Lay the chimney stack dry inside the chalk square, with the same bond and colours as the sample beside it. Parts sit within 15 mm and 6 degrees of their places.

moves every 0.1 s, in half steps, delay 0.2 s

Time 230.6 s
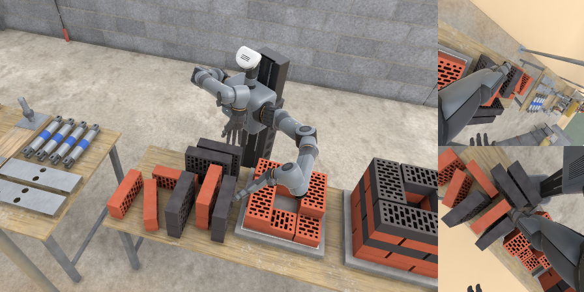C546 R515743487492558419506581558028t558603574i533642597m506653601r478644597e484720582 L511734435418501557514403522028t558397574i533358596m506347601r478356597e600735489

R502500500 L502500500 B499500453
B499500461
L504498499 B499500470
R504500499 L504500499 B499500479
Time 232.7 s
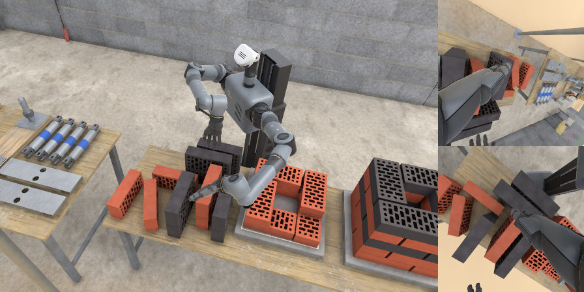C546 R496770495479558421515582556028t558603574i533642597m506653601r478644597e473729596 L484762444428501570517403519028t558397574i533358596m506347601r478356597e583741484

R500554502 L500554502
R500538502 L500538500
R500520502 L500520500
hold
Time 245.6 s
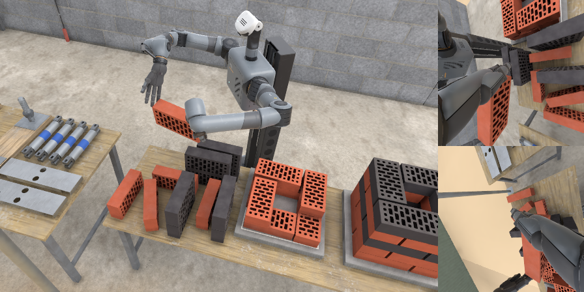C546 R435707529519504402468595497026t558603574i533642597m506650606r477653585e451710659 L472732484435575515431451448028t558397574i533358596m506347601r478355596e567696484

B500500499
Lr503523519 B500500498
B500500495
Rm500499500 B500500493
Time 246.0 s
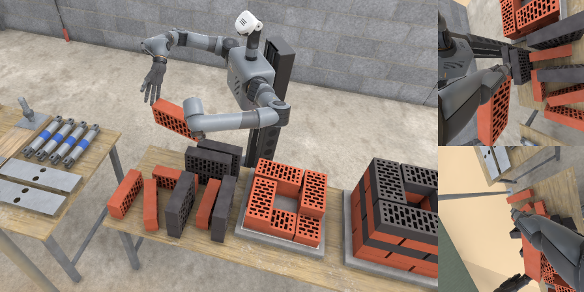C546 R435707530518504402468595498026t558603574i533642597m506650606r477653585e451710660 L471732485436575516430451448028t558397574i533358596m506347601r478355596e566696484

Rm500503496 Lr503523519 B500500490
Rm500499500 Lr503523519 B500500488
Rm500505494 B500500486
B500500485
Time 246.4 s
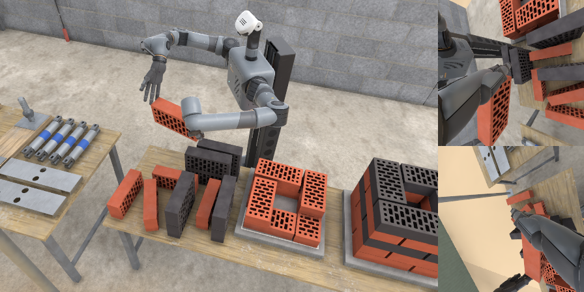C546 R433707533516504401468595498026t558603574i533642597m506648607r477653585e453710663 L468732487436575517429451450028t558397574i533358596m506347601r478356597e563696484

B500500485
B500500484
B500500483
Rm500499500 B500500483
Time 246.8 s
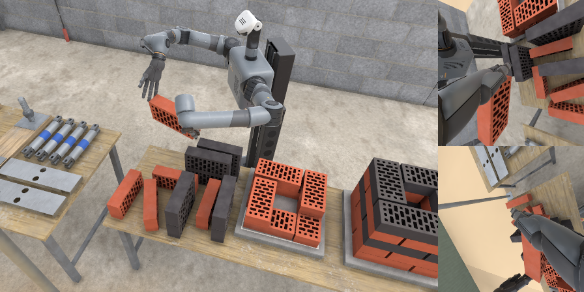C546 R429707540511504401467595500027t558603574i533642597m506650606r477653585e455710668 L462732492437575520426451454028t558397574i533358596m506347601r478356597e557696484

Rm500503496 Lr503523520 B500500484
B500500485
B500500485
Lr503522519 B500500486
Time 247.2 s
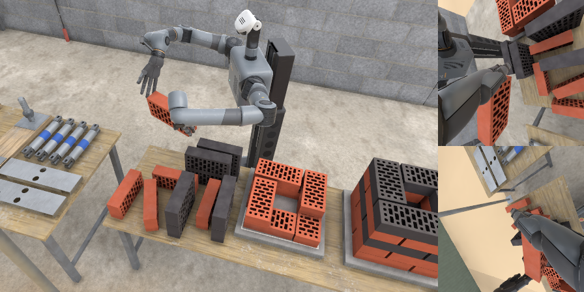C546 R426707546506504400467595501026t558603574i533642597m506648607r477653585e458710673 L457732497438575523424451457028t558397574i533358596m506347601r478356597e551696484

B500500488
Rm500499500 B500500490
Rm500503496 Lr503522518 B500500492
Rm500504495 B500500494
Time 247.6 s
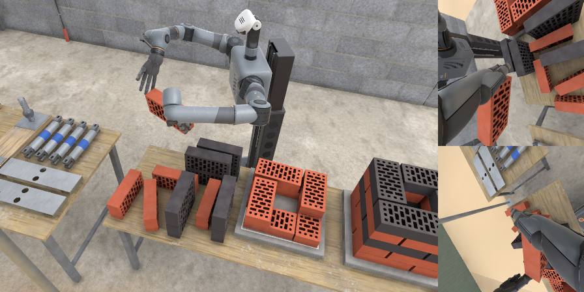C546 R423707551502504400468595503026t558603574i533642597m506650606r477653585e461710677 L452732501439575526423451460028t558397574i533358596m506347601r478356597e546696485

hold
hold
Lr503522517 B500500499
Rm500499500 B500500496
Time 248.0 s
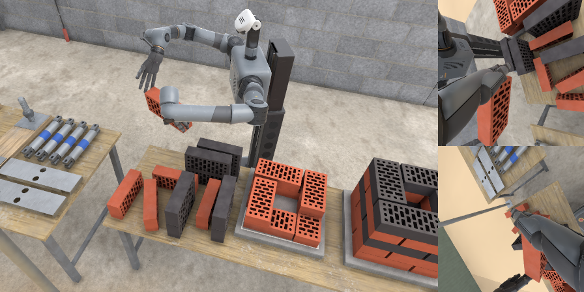C546 R423707554501504400468595503026t558603574i533642597m506650606r477653585e461710678 L451732502439575527422451461028t558397574i533358596m506347601r478356598e544696485

Rm500503496 Lr503522517 B500500493
Rm500499500 B500500491
Rm500505494 B500500489
B500500487
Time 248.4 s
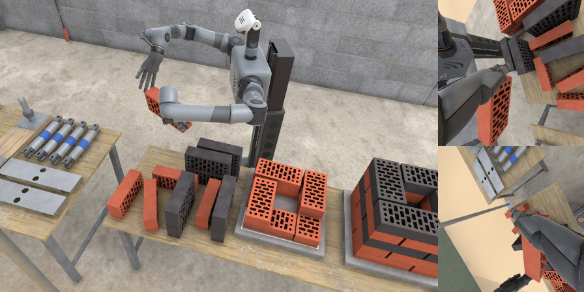C546 R422707555499504400468595504026t558603574i533642597m506648607r477653585e463710680 L449732504440575528422451462028t558397574i533358596m506347601r478356597e542696485

B500500486
Lr503522518 B500500485
Lr503522518 B500500484
Rm500499500 B500500483
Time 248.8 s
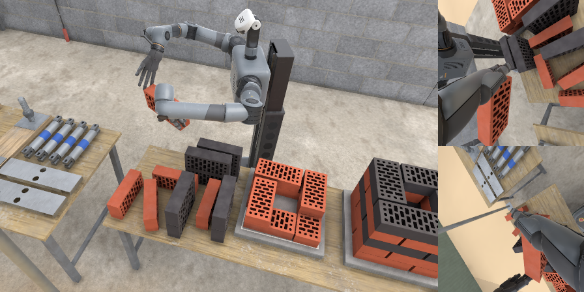C546 R420707561495504400468595505027t558603574i533642597m506650606r477653585e466710684 L445732509441575530420451466028t558397574i533358596m506347601r478356597e537696486

Rm500503496 B500500483
Lr503521518 B500500483
B500500484
B500500485
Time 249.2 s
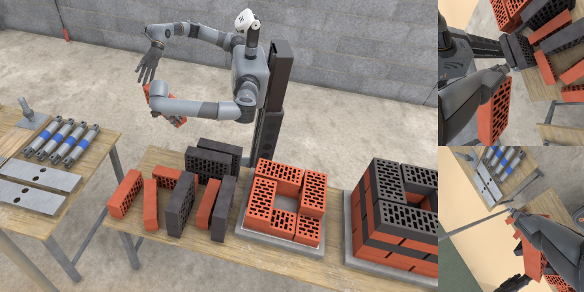C546 R417707569490504401468595507026t558603574i533642597m506649607r477653585e470710689 L439732515443575533418451470028t558397574i533358596m506347601r478356597e531696487

Lr503522519 B500500486
Rm500499500 B500500487
Rm500503496 B500500489
Rm500504495 Lr503523519 B500500491
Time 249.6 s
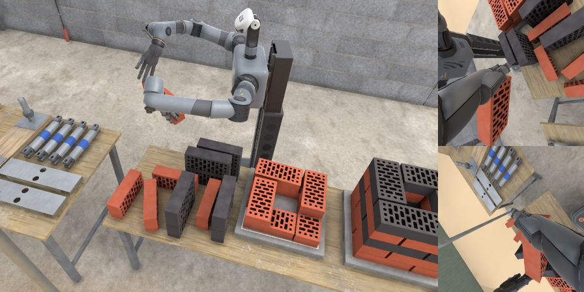C546 R416707575485504401469595508026t558603574i533642597m506649606r477653585e473710693 L435732521444575536417451474028t558397574i533358596m506347601r478355596e525696489

Lr503523519 B500500493
Lr503523519 B500500496
Lr503523519 B500500498
Rm500499500 B500500498
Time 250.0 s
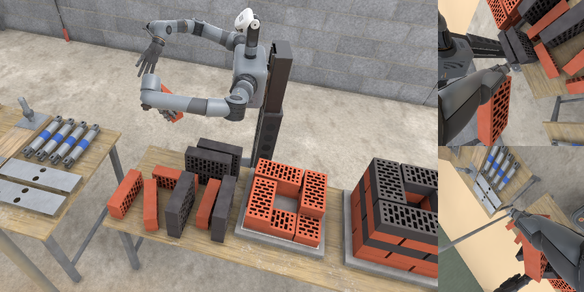C546 R415707579483504402469595509027t558603574i533642597m506650605r477653585e475710694 L433732524445575537417451475028t558397574i533358596m506347601r478356597e523696490

Rm500503496 B500500496
Rm500499500 B500500492
Rm500505494 B500500488
B500500485
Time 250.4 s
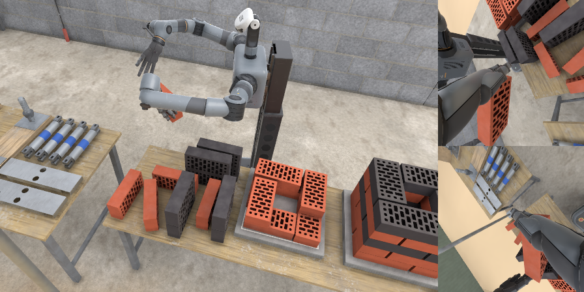C546 R415707579482504402469595509026t558603574i533642597m506648607r477653585e476710695 L433732524445575537416451476028t558397574i533358596m506347601r478356597e521696490

B500500484
B500500485
B500500487
Rm500499500 B500500490
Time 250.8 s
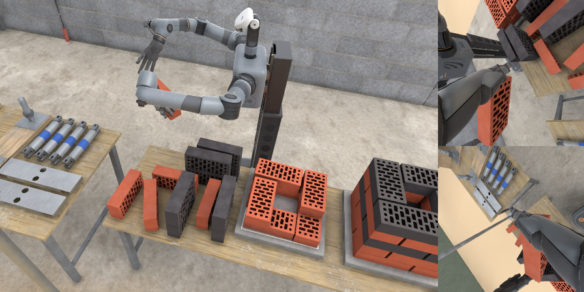C546 R413707586478504403469595511026t558603574i533642597m506650606r477653585e480710699 L429732530447575540415451480028t558397574i533358596m506347601r478356597e516696492

Rm500503496 B500500493
hold
hold
hold
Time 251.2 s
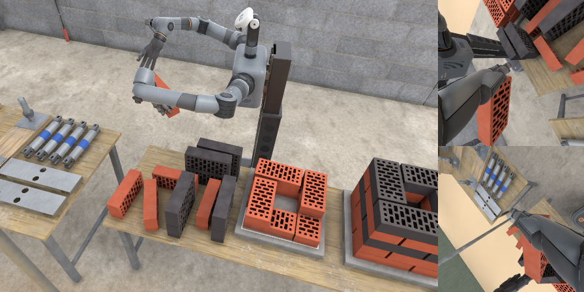C546 R413707591475504403470595511026t558603574i533642597m506648607r477653585e482710701 L427732534448575541415451482028t558397574i533358596m506347601r478356597e513696493

B500500500
Rm500499500 B500500499
Rm500503496 B500500497
Rm500504495 B500500494
B500500491
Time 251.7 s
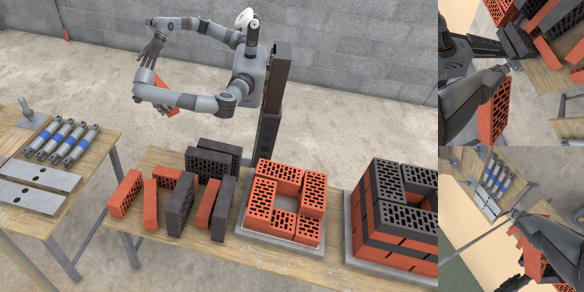C546 R413707591475504403470595512025t558603574i533642597m506648608r477653585e482710701 L427732534448575541415451483028t558397574i533358596m506347601r478356597e513696493

B500500489
B500500488
Rm500499500 B500500486
Rm500503496 B500500485
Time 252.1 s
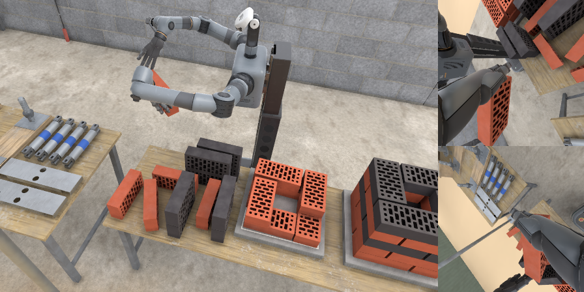C546 R412707594472504404470595512027t558603574i533642597m506650605r477653585e485710704 L425732538449575543414451485028t558397574i533358596m506347601r478356597e509696495

B500500484
B500500484
B500500484
B500500483
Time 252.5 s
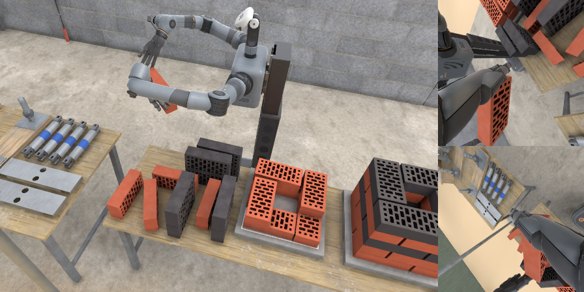C546 R412707602467504406470595514026t558603574i533642597m506649606r477653585e490710707 L421732545452575545414451489028t558397574i533358596m506347601r478356597e504696497

B500500483
Rm500499500 B500500484
Rm500503496 B500500485
Lr503524519 B500500486
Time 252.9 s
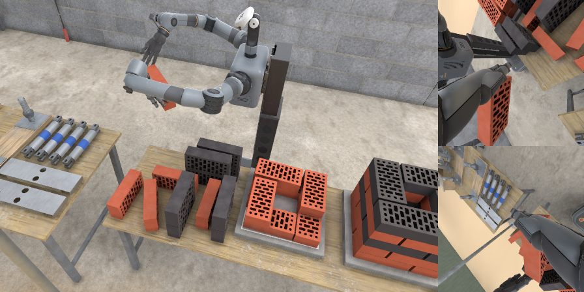C546 R411707610463504407471595515026t558603574i533642597m506649606r477653585e495710711 L418732552454575548413451494028t558397574i533358596m506347601r478356597e498696500

B500500488
B500500490
Lr503523518 B500500492
B500500494
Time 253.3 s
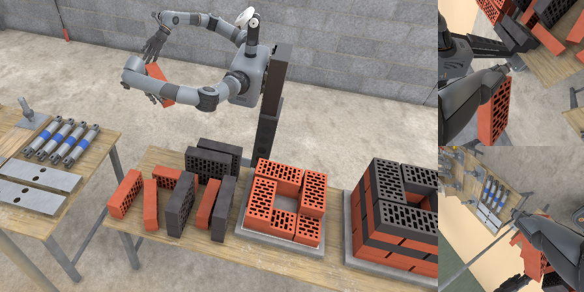C546 R412707616459504409472595517026t558603574i533642597m506649606r477653585e498710713 L416732558456575549413451497028t558397574i533358596m506347601r478356598e494696503

B500500496
Lr503522517
B500500498
Lr503521517 B500500495
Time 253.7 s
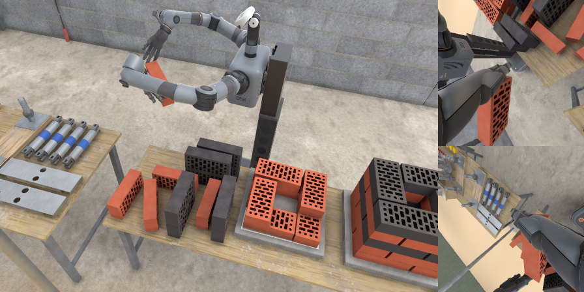C546 R412707618458504409472595517026t558603574i533642597m506650606r477653585e500710714 L415732560457575550413451498028t558397574i533358596m506347601r478357598e493696504

Lr503522517 B500500490
B500500486
Lr503522518 B500500484
Lr503522518 B500500485
